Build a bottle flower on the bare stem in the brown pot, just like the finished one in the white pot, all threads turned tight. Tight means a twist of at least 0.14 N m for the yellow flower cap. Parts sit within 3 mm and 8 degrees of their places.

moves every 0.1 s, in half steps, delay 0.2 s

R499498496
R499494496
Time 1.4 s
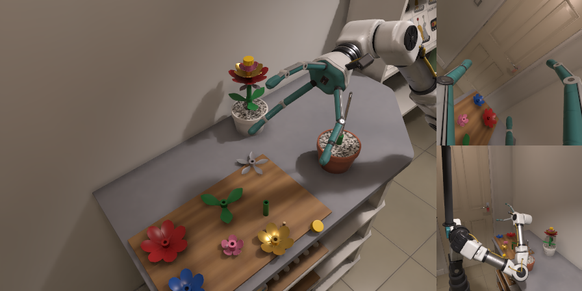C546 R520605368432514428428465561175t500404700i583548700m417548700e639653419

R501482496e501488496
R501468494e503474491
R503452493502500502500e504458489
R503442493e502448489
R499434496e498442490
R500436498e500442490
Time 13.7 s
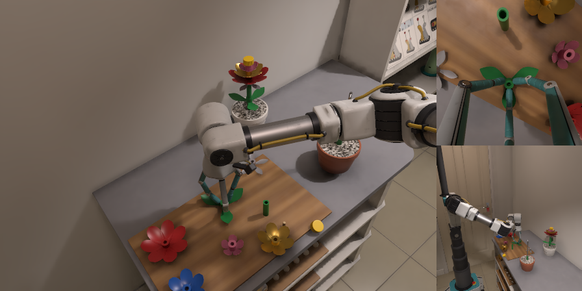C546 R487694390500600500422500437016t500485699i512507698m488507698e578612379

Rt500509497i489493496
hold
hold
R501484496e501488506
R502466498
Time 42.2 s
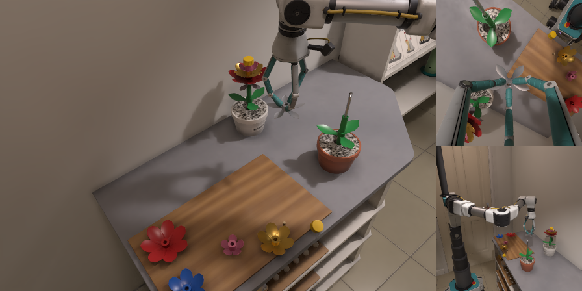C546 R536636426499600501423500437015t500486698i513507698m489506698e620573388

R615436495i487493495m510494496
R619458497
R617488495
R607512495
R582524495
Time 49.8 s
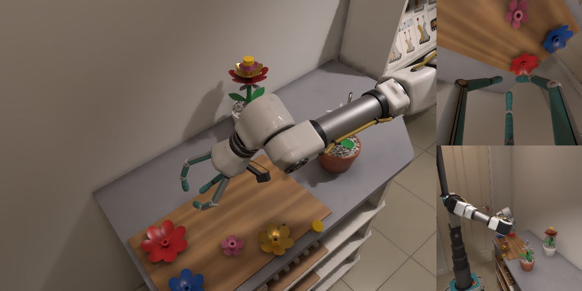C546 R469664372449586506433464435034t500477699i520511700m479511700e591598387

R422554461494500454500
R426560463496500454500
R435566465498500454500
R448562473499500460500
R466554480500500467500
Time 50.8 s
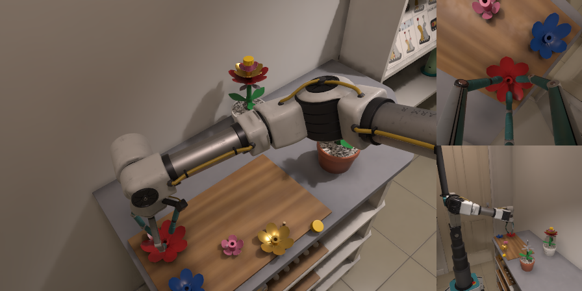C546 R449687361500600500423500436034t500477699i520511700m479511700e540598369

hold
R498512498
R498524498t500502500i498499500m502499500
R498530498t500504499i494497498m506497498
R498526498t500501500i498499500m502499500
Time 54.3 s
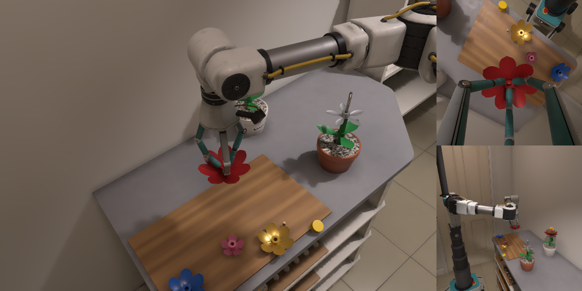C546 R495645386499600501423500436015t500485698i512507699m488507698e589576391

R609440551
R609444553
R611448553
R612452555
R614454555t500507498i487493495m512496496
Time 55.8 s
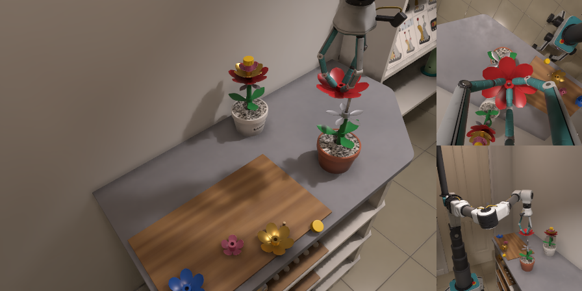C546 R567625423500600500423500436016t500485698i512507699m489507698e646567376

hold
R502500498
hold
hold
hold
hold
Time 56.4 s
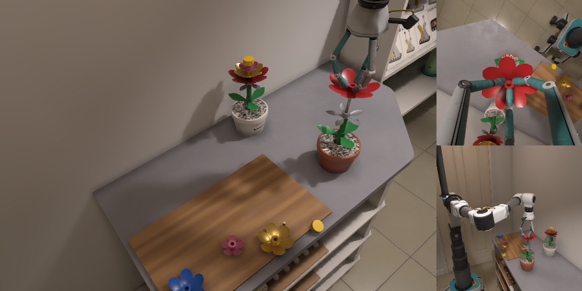C546 R572628426500600500423500436016t500485698i512507699m489507698e648567375

hold
Ri486493494m511495496
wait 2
R499500494
R499504494
R499508496
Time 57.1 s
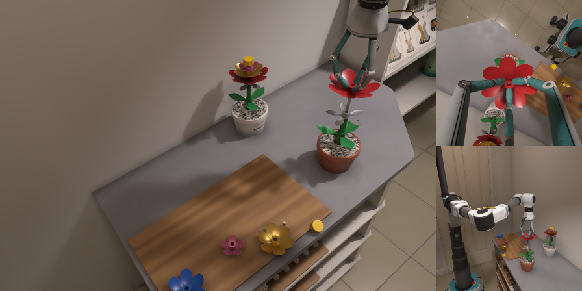C546 R572628426500600500423500436015t500485698i512507698m488507698e648567375

R499510496
R499510496
R499508496
hold
hold
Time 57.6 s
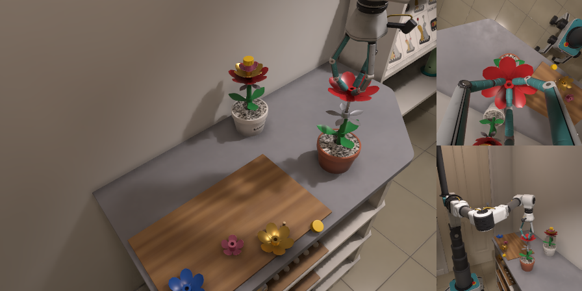C546 R572631426500600500423500436015t500485698i512507698m488507698e648568375

hold
R500510498
R500524498
R502544498
R502554498
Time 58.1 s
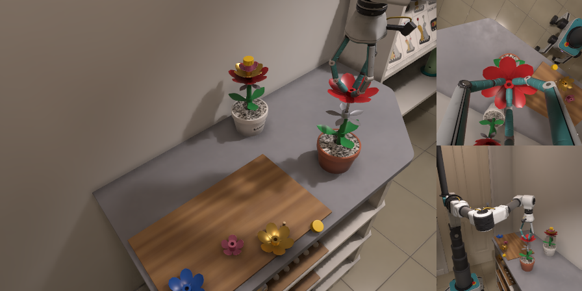C546 R572633426500600500423500436015t500485698i512507698m488507698e648568375

R501556496
R499550496
R499534496
R499520496
R499508496
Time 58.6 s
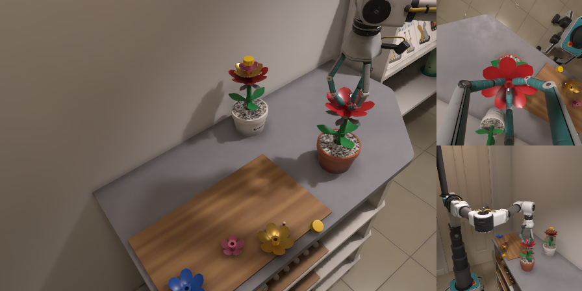C546 R572644426500600500423500436015t500485698i512507698m488507698e649570374

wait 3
Rt500503499i493497497m506498498
Rt500500501i500500501m500500501
Rt500499500i501500500m499500500
Rt500498500i501501500m499501500
Rm499501499
hold
R500490498t500495500i505503500m495503500
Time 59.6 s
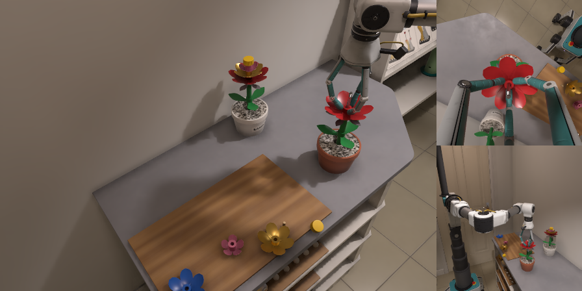C546 R572646426500600500423500436020t500483698i513508699m487508699e649570374

R500478498t500493501i506503501m495503501
R500456498m495503501
R499430496t500499501i503501501
R497414494502500502500
R496414491505500503500t500501500
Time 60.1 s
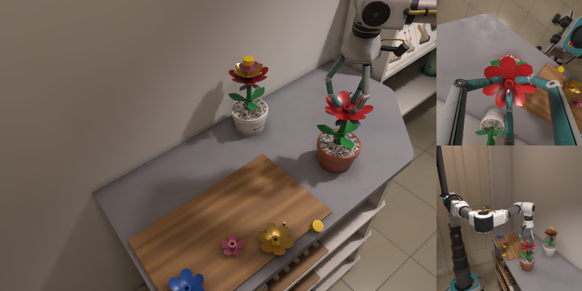C546 R572642426500600500423500436033t500476699i519511699m481511699e649570374

R490430477512502510500m499500500
R478452459521500516500
R462472436528500521500
R446488414527500524500
R430504403515500518500
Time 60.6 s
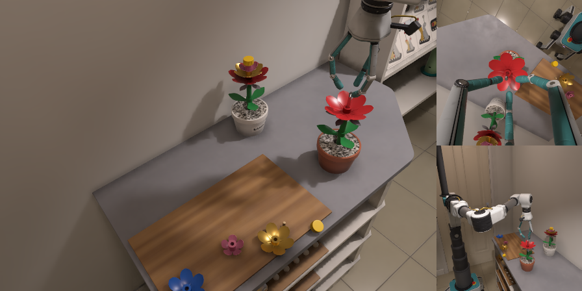C546 R569627423493599509423501437033t500477699i520511700m480511699e655567370

R421518398499498506500
R415528402485498495500
R416538403479500487500e423508559
R417546403479500484500e413512560
R420552405481500483500e407512557
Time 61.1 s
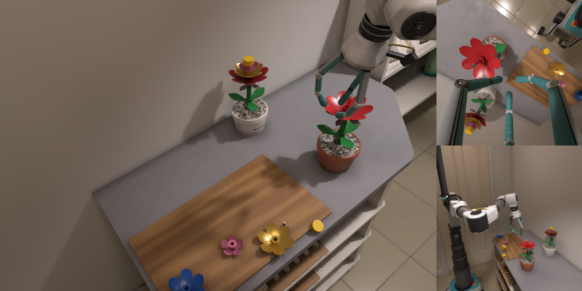C546 R553630403487598514423499436033t500477699i520511700m480511699e649569374

R422560406483500485500
R425568410488500488500
R429576413492500491500
R434582416
R439590420498500498500
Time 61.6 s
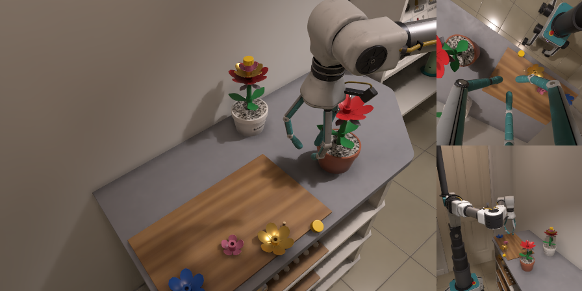C546 R537643383498600502423500437033t500477699i520511700m480511699e628573385

R444596425
R449602430500500502500e440556507
R454608437501500506500e453556500
R462610448
R472610458
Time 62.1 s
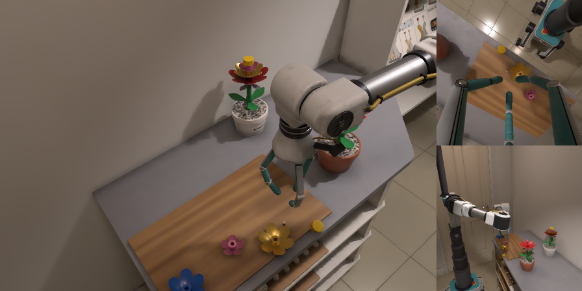C546 R525664366500600500423500437033t500477699i520511700m480511699e612585388

R481596473500500500500
R489576484500500498500
R494548491
R497524494500500498500
hold
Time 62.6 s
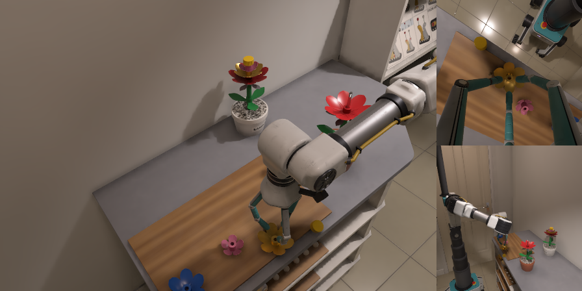C546 R519685360500600500422500437033t500477699i520511700m480511699e605596387

hold
hold
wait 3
R502498500
hold
hold
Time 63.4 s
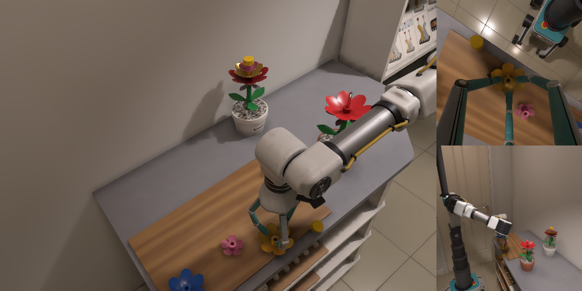C546 R519687360500600500423500437033t500477699i520511700m480511699e604596387

hold
hold
R500510498
R498522498t500502500i499499500m502499500
R498530498t500504499i495497498m504498499
R500526498t500502500i498499500m501500500
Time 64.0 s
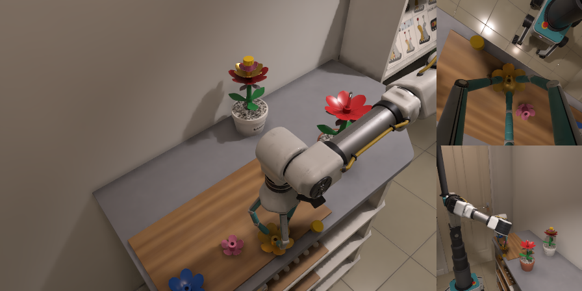C546 R519688360500600500423500437033t500477699i520511700m480511699e604597386

R500520498t500501500i498499500m501500500
R500514498t500504499i494497499m506497499
Rt500504500i497499500m503498500
R499504496m503498501
Rt500502500i497498500m502498500
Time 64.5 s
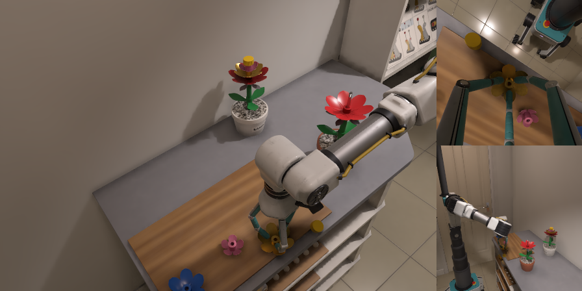C546 R519693360500600500423500437022t500482699i514508699m485509699e604599386

Rt500507498i490494497m509495497
Rt500510497i487492495m513493495
Rt500510497i488493495
Ri488494495m513493495
hold
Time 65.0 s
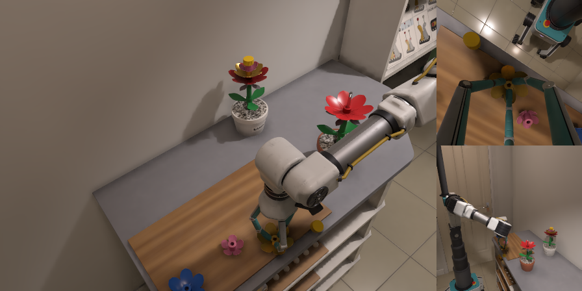C546 R519694360500600500423500437015t500486698i511506699m487507699e604599386

hold
R502482498i488494496
R502464500
R505434503
R508410509e523452512
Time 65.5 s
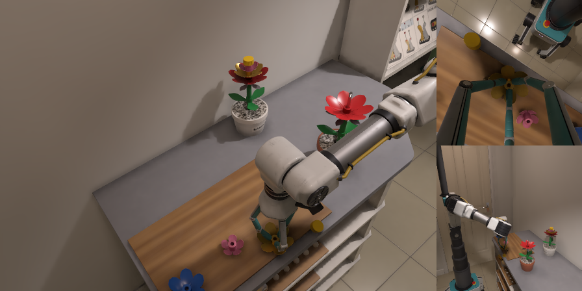C546 R519692360500600500423500437015t500486698i511506699m487508699e604598386

R518390521e533438512
R528382532e548430510
R538382544i487495495m512492495
R544384551
R549388556
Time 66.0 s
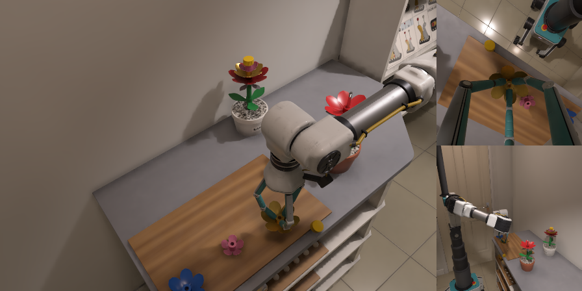C546 R524670366500600500422500437015t500486698i511506699m487507699e612586388

R554392561
R556396565
R559400569
R562406574
R565412578
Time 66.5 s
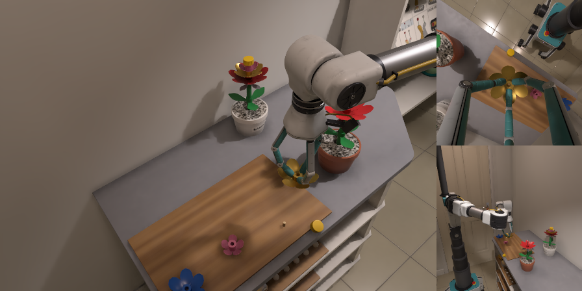C546 R535647380500600500423500437015t500486698i511507698m487507699e627574385

R568418581
R570426585
R575436588
R578446592
R582460595
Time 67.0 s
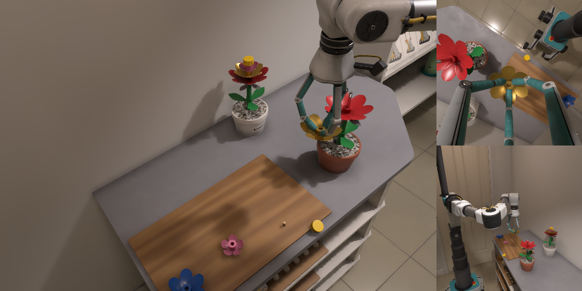C546 R550630398500600500423500437015t500486698i511507698m487507699e639568380

R583474599
R578492594
R570506585
R556512565
R541514545
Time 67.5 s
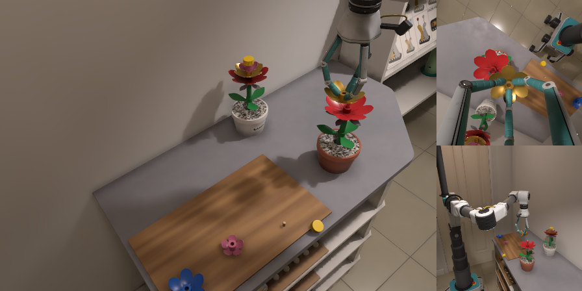C546 R567626419500600499423499437015t500486698i511507698m487507699e647568376

R522508522
R510502508i488494496m513494496
R502498500
R499498496502500500500
R499498496
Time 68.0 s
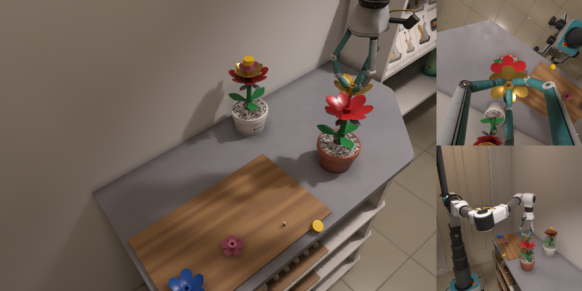C546 R572628426500600500423500437015t500486698i511507699m487508699e648568375

hold
R499498496
R499502496
R499506496
R499508496
R499508496
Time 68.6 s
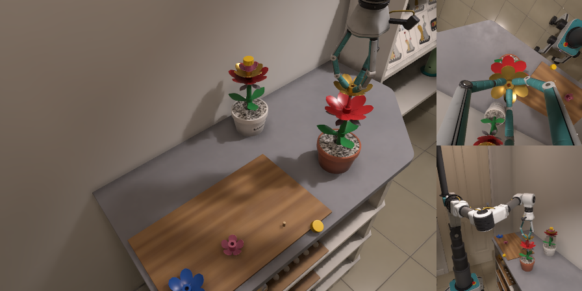C546 R572629426500600500423500437015t500486698i511507699m487508699e648568375

R499508496
R499506496
hold
R500500498i487495495m513492495
hold
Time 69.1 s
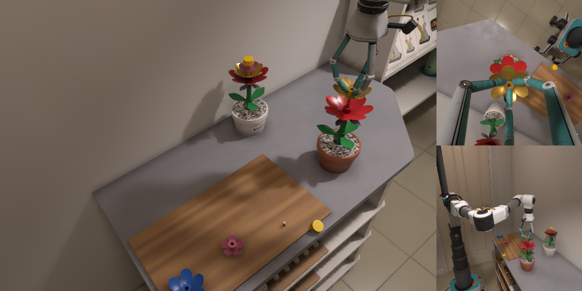C546 R572631426500600500423500437015t500486698i511507699m487508699e648568374

hold
hold
R501506496
R501516496
R501530496
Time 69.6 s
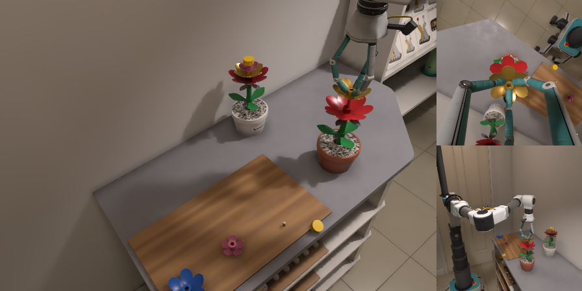C546 R572631426500600500423500437015t500486698i511507698m487507699e648568374

R499538496
R499538496t499508498m514493495
R499532496
R500522498
R500514498
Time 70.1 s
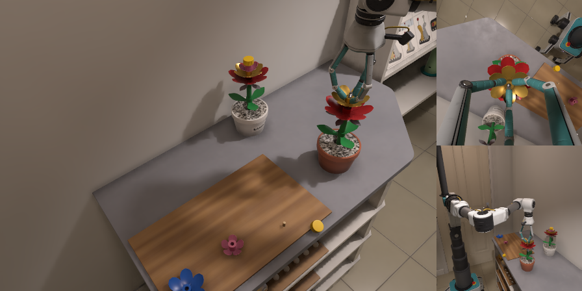C546 R572639426500600500423500437015t500486698i511507698m487507699e649570374

hold
R499500496
hold
hold
hold
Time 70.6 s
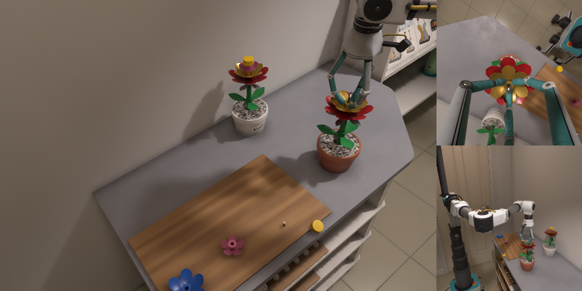C546 R572641426500600500423500437015t500486699i511507698m487507699e649570374

Rt499506498i491495497m511495496
Rt500502499i497498499m504498499
Rt500499500i501500500m499500500
Rt500499500i501501500m499501500
Rt500498500i501501500m498501500
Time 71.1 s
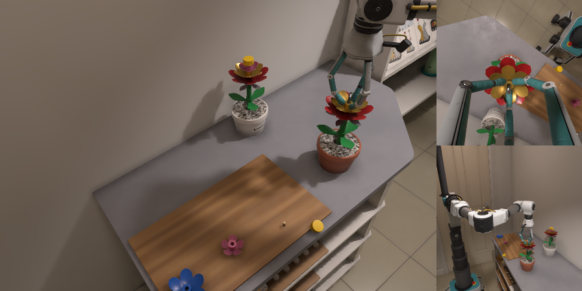C546 R572641426500600500423500437019t500484699i513508699m485509699e649570374

Rt500498500i502502500m498501500
Rt500498500i501501500
Ri503501500
R499494496t500497500i504502500m498501500
R499484496t500495500i506503500m496502500
R499470496t500495501
R500446498e500486502
R499428496500500502500
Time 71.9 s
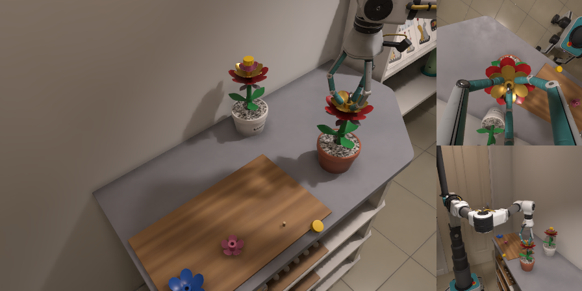C546 R572640426500600500423500437030t500479699i518511699m481511699e649570374

R492428487507500507500
R481440475516500511500
R466462457526500518500
R449480442529500523500
R430500427525498526500
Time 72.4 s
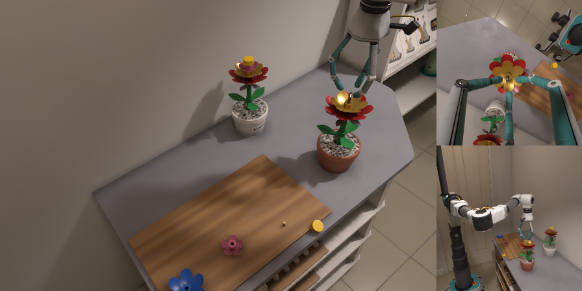C546 R570628424496600506423501437034t500477700i520512699m480511699e652567371

R416512418518498523500
R405524415504498513500
R399532415492500503500
R400538418485500497500e429516556
R402542418485500495500e419514555
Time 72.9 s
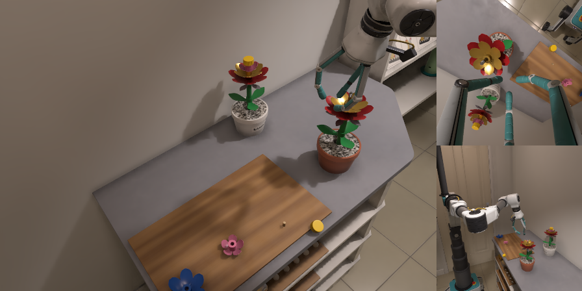C546 R553629409481596519423498436034t500477700i520512699m480511699e652568372

R406544419487498494500
R406548419489498496500
R406554419492498499500
R409558421494500501500
R412562420494500503500
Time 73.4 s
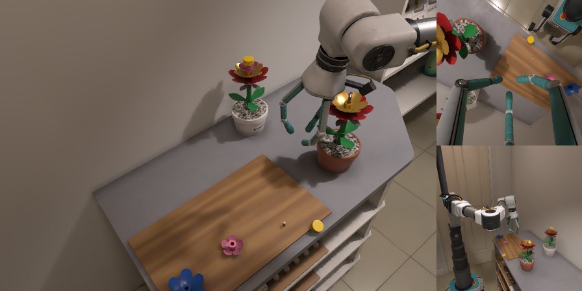C546 R532639392485598510423495436034t500477700i520512699m480511699e632572383

R413564422497500505500e419536523
R415568424497498507500e426538517
R417572425498498511500
R422576429499500514500
R424580430499500516500
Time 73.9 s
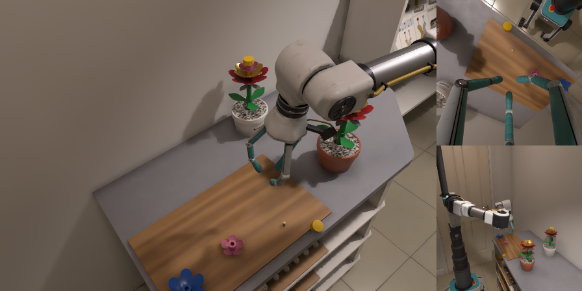C546 R513654375483598507424491436034t500477700i520512699m480511699e613581389

R427586434495500507500
R430590439493498495500
R436590451492500479500
R449584463494500469500
R465568474496500466500e390520489
